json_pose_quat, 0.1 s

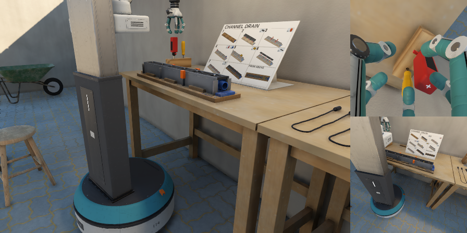R 582 153 1114, 0 -1 -100, 56 83 -1, 62, tips 0 -39 146, 37 -12 146, 23 32 147, -23 32 147, -37 -12 146. Base. Camera -600 -1103 1100, 64 69 -34, 73 -69 -1
{"arm": {"position": [0.582, 0.153, 1.114], "rotation": [0.000, -0.293, -0.956, 0.004], "gripper": 0.062, "thumb": [0.000, -0.039, 0.146], "index": [0.037, -0.012, 0.146], "middle": [0.023, 0.032, 0.147], "ring": [-0.023, 0.032, 0.147], "little": [-0.037, -0.012, 0.146]}, "base": [0.000, 0.000, 0.000]}

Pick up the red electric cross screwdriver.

{"arm": {"position": [0.607, 0.190, 1.111], "rotation": [-0.002, -0.266, -0.964, 0.001], "ring": [-0.022, 0.032, 0.146]}}
